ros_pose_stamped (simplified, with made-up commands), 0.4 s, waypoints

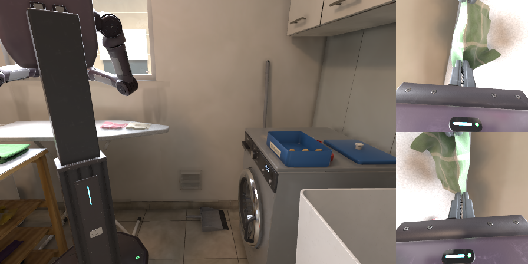R 558 -171 195, 47 -18 -86, 76 -42 50, 2. L 609 -75 192, 40 -30 -87, -76 41 -50, 2. Base. Camera -973 113 407, 74 -60 -30, -63 -78 0
right_pose: {position: {x: 0.5577, y: -0.1711, z: 0.1948}, orientation: {x: 0.826, y: 0.500, z: 0.160, w: 0.205}}
right_gripper: {position: 0.0021}
left_pose: {position: {x: 0.6092, y: -0.0746, z: 0.1924}, orientation: {x: -0.486, y: 0.835, z: -0.239, w: 0.100}}
left_gripper: {position: 0.0018}
base: {forward: 0.0000, left: 0.0000, turn_left: 0.000}

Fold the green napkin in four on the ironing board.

right_pose: {position: {x: 0.5518, y: -0.1728, z: 0.1974}, orientation: {x: 0.826, y: 0.499, z: 0.163, w: 0.206}}
right_gripper: {position: 0.0008}
left_pose: {position: {x: 0.6035, y: -0.0760, z: 0.1955}, orientation: {x: -0.485, y: 0.835, z: -0.239, w: 0.103}}
left_gripper: {position: 0.0000}
base: {forward: -0.0267, left: 0.0119, turn_left: -0.133}
